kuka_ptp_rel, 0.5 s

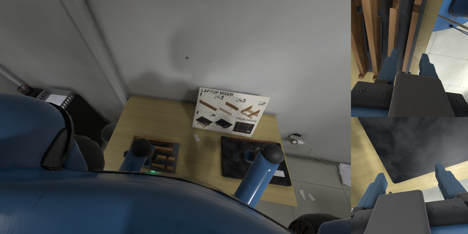R joints 17 -12 128 0 -110 -17, 352 -301 901, 10 -4 -99, 0 -100 3, 94. L joints -11 -36 144 0 -107 -72, 206 191 902, 0 0 -100, -99 -12 0, 42. Torso joints 715. Base. Camera 94 19 1625, 49 15 -86, 29 -96 0

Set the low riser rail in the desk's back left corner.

R: PTP_REL {A1 -0.03, A2 -0.24, A3 -0.40, A4 0.00, A5 0.64, A6 0.03}
L: PTP_REL {A1 0.13, A2 -0.18, A3 -0.61, A4 0.00, A5 0.79, A6 -0.13}
SET_torso({t1 -15.1})
